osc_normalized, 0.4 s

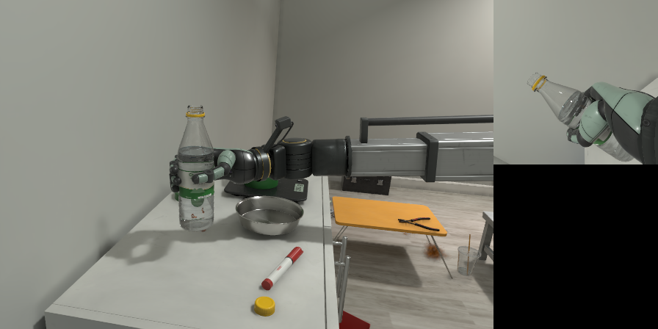R 871 189 171, 30 95 -8, 95 -31 0, 25, tips 15 25 122, 21 69 123, 4 62 124, -13 70 121. Camera 677 746 372, 16 -94 -29, -98 -18 4

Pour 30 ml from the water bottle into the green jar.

[-0.023, -0.118, 0.009, 0.084, 0.026, -0.056, 0.79, 0.000, 0.000, 0.000, 0.000, 0.000, 0.000, 0.000, 0.000, 0.000, 0.000, 0.000, 0.000]
